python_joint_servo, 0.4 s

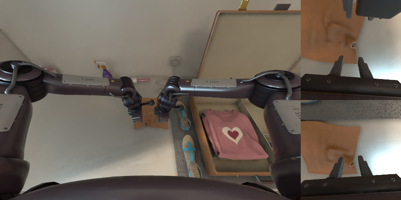R joints 86 27 -108 96 -62 -8 63, 471 -52 116, 9 13 -99, -99 -8 -10, 37. L joints 91 26 -116 98 -56 -6 75, 472 60 117, 10 -13 -99, -99 -8 -9, 37. Torso joints 800. Base. Head 0 52. Camera 133 0 724, 62 0 -79, 0 -100 0
right.servo_j([1.494, 0.463, -1.881, 1.682, -1.075, -0.148, 1.104])
right.gripper.move(0.037)
left.servo_j([1.597, 0.449, -2.019, 1.713, -0.977, -0.098, 1.317])
left.gripper.move(0.037)
torso.move(0.800)
base.move(0.000, 0.000, 0.000)
head.move(0.002, 0.902)

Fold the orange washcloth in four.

right.servo_j([1.525, 0.489, -1.925, 1.712, -1.071, -0.124, 0.872])
left.servo_j([1.567, 0.476, -1.979, 1.729, -1.043, -0.127, 1.546])
head.move(0.003, 0.902)
